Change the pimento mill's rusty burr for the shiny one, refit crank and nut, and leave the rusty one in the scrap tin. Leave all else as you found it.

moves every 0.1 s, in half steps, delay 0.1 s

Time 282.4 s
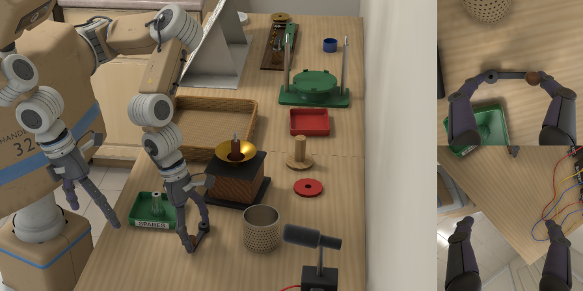C532 R431705521529596495567476430126t500426646i500574647e367616497 L478750558527595485470493405092t500555647i500447647e469650611

Lt500503500i500497500
L499498504t500505500i500495500
Lt500506500i500493500
Lt500504500
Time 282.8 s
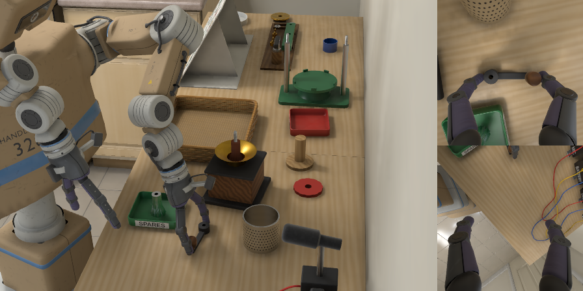C532 R431705521529596495567476430126t500426646i500574647e367617497 L478750558527595485470493405102t500561646i500442647e470650611

Lt500501500i500497500
hold
Lt500499500
L501498504
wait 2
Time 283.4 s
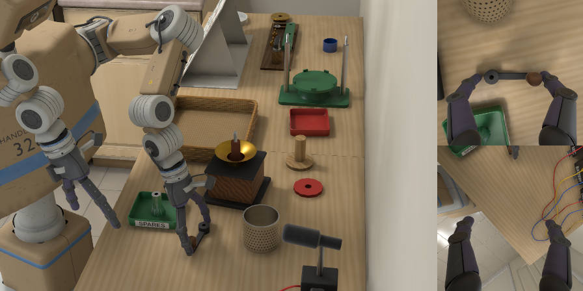C532 R431705521529596495567476430126t500426646i500574647e367616497 L479750558527595485470493405106t500561646i500439647e470650611

hold
L498482502
L498464502
L498444502
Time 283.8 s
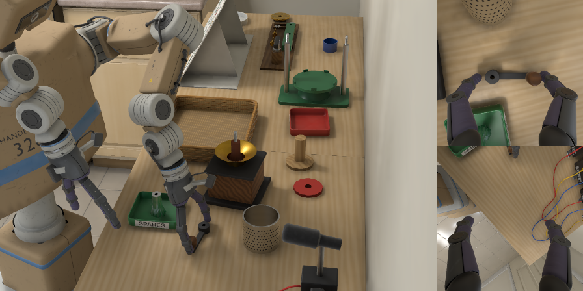C532 R431705521529596495567476430126t500426646i500574647e367616497 L479747558528595485470493405106t500561646i500439647e469648612

L497428504500502500500t500494500i500506500
L503408510500506498500t500488500i500512500
L507392521501508496500i500512500
L516392545501510494500t500492500i500512500
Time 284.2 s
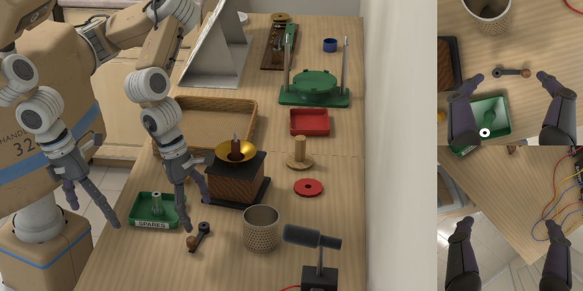C532 R431705521529596495567476430126t500426646i500574647e367616497 L479730560528594483467494406087t500552646i500449647e468637618

L525398564501512494500t500496500i500512500e498434585
L534418586503514494500t500496500i500512500e504446598
L541434599503514494500t500495500i500512500e511460609
L544446605503512494500t500493500i500512500e510474615
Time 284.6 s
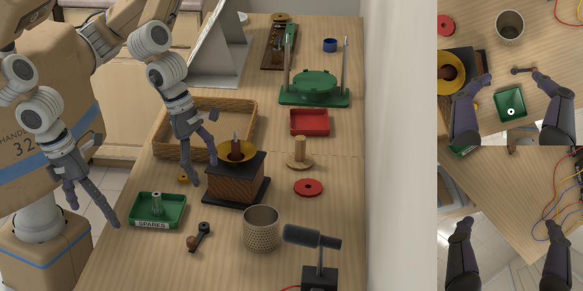C532 R431705521529596495567476430126t500426646i500574647e367616497 L486712575531593481458496409068t500546646i500462647e469625638

L543448607503512494500t500492500i500510500
L542450603503512494500t500491500i500505500
L537454594503510494500t500488500i500504500
L531468577503508496500t500499500
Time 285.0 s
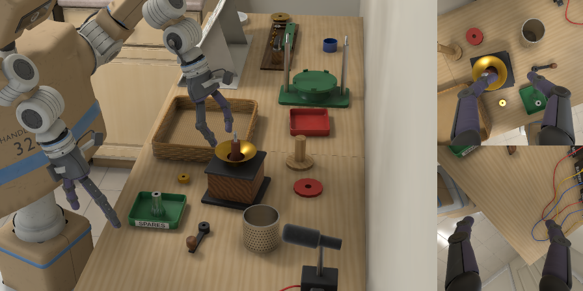C532 R431705521529596495567476430126t500426646i500574647e367616497 L495702596533592479450498413049t500536646i500470647e469623663

L524484560503506496500t500496499i500510498e509524562
L515504536502504498500t500495500i500501500
L506516517502502498500t500491498i500507498
L499516506t500496500i500496501
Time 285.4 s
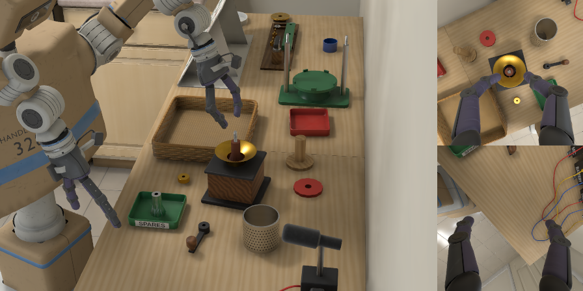C532 R431705521529596495567476430126t500426646i500574647e367617497 L499702604533592479447500415038t500529646i500475646e471627672

L496510499
L496504499
L498502500
hold
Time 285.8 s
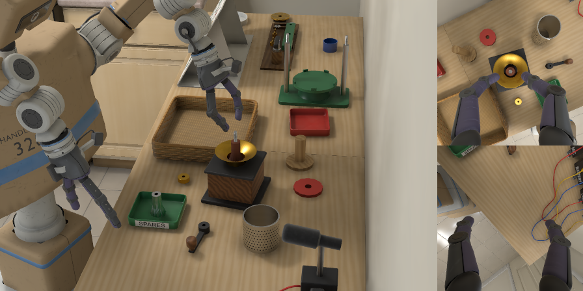C532 R431705521529596495567476430126t500426646i500574647e367617497 L499704605534592479447500415040t500529646i500473647e471628672

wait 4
L496496499
L494496497
hold
L496498499
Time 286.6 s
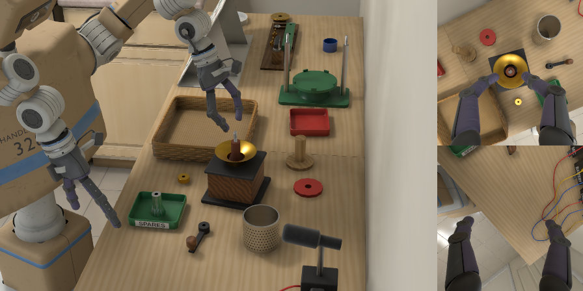C532 R431705521529596495567476430126t500426646i500574647e367617497 L499704604534592479447500415040t500529646i500472647e471628671

hold
hold
L500510500
L504522499
L507540497
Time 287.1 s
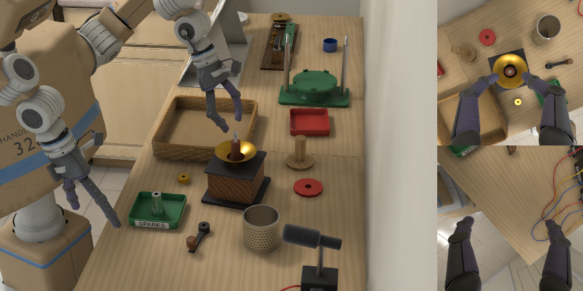C532 R431705521529596495567476430126t500426646i500574647e367617497 L499705604534592479447500415040t500529646i500472647e472628671

L507550495
L503548496
L498540500t500494500i500506500
L496528501t500488500i500512500
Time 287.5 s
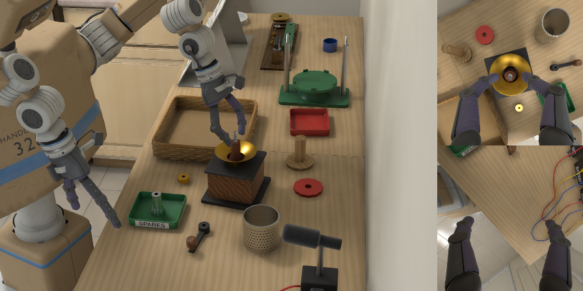C532 R431705521529596495567476430126t500426646i500574647e367617497 L501716603534592479447500415040t500529646i500472647e477634668

L496520499498502500500t500488500i500512500
L498510500t500498500i500504499
Lt500494498i500511497
Lt500490496i500517493
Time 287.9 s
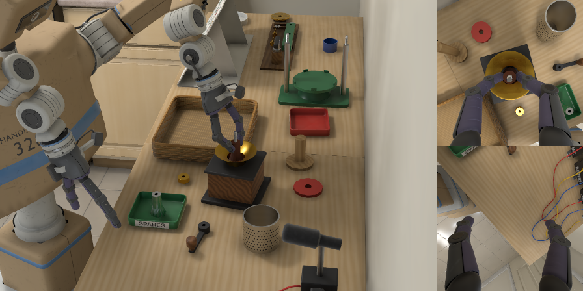C532 R431705521529596495567476430126t500426646i500574647e367616497 L500720603533592478446500416020t500519646i500482647e478636668

Lt500485494i500521491
Li500519492
hold
L496494499t500487495
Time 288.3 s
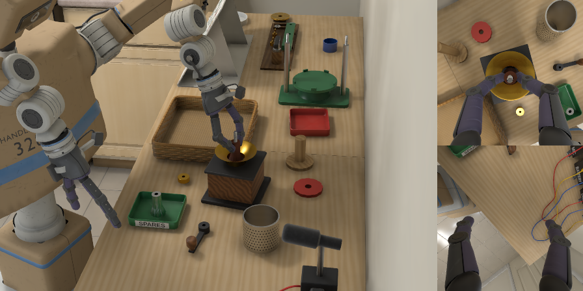C532 R431705521529596495567476430126t500426646i500574647e367617497 L501720603533592478446500416015t500517645i500485646e478636668

L496480501
L496462499e486478502
L498440500
L496424499
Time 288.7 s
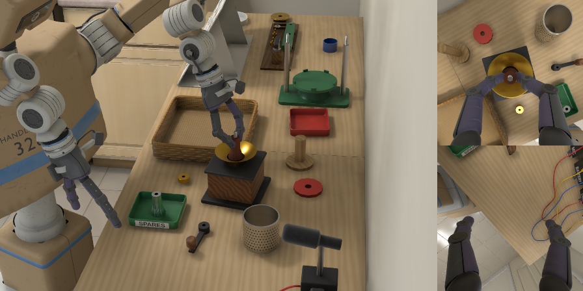C532 R431705521529596495567476430126t500426646i500574647e367616497 L500714603533592478446500416015t500516645i500485646e475632669

L496404501
L498398502500498500500
L505418511500496500500
L515444524502492502500
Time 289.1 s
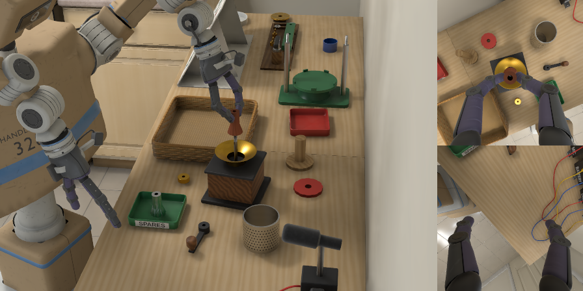C532 R431705521529596495567476430126t500426646i500574647e367616497 L501696604534592479447499415015t500516645i500485646e469626672

L531480549502486502500e493500521
L547504569502482502500e501516536
L558520589502478500500e505530547
L565526600502474500500e507536549
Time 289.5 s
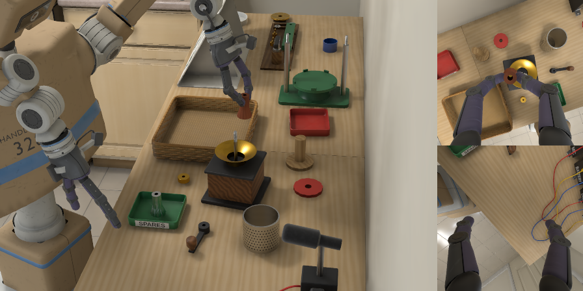C532 R431705521529596495567476430126t500426646i500574647e367617497 L510695617534593483458499409015t500516645i500485646e469628680

L566526604502474500500e507538548
L568526607502474500500e506538543
L566526604502474500500e505536537
L566526602500472498500e504534531
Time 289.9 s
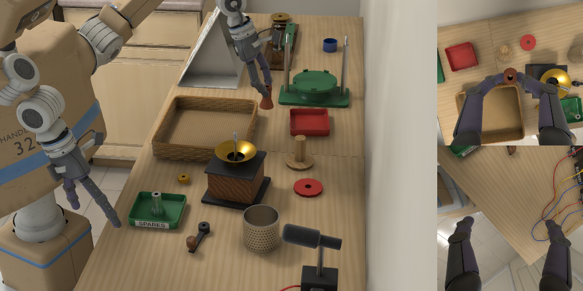C532 R431705522529596495567476430126t500426646i500574647e367616497 L523701636535593489472499404015t500516645i500485646e469634687

L566526602502472498500e505530523
L568526605503474496500e508528517
L568524603503474496500e512534512
L568528605503474496500e517538506
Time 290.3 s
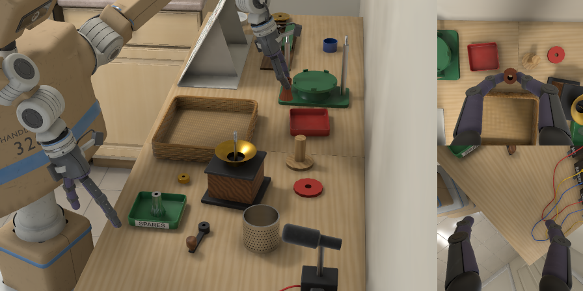C532 R431705521529596495567476430126t500426646i500574647e367616497 L539708660537593497493499400015t500516645i500485646e471643694

L563544598503474496500e520540501
L554560586501474496500e524548499
L540574562501476496500e522554501
L525578538503478494500e520556501
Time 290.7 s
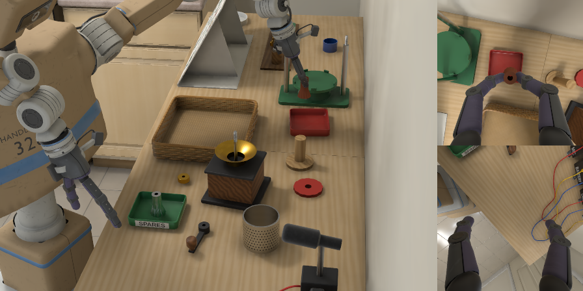C532 R431705522529596495567476430126t500426646i500574647e367616497 L550718677537593503509499400015t500516645i500485646e474650695

L512564516503484494500e514548502
L501544504501492496500e510540503
L498518500e506522501
L496504499e502504498
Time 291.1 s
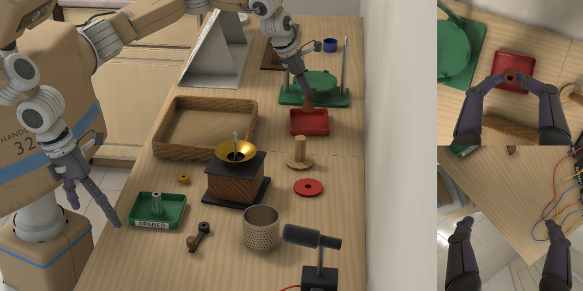C532 R431705521529596495567476430126t500426646i500574647e367616497 L552731680538592507518500402015t500516645i500485646e476660696

Le503498496
hold
hold
L496510499
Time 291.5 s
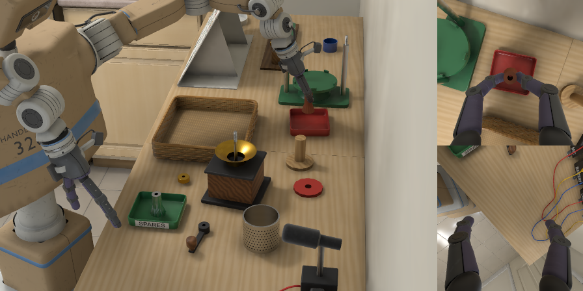C532 R431705521529596495567476430126t500426646i500574647e367616497 L552731680539592507518500402015t500516645i500485646e476660696

L496526499
L496538499
L496538499
L496532499e507520497
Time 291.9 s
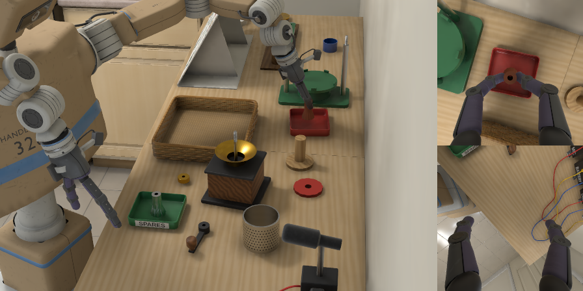C532 R431705522529596495567476430126t500426646i500574647e367616497 L552738680539592507518500402015t500516645i500485646e477663696

L496520499t500490496i500515494e507520497
L496510499t500497499i500505498e505510497
L496502499t500501500i500499500
Lt500503500i500497500
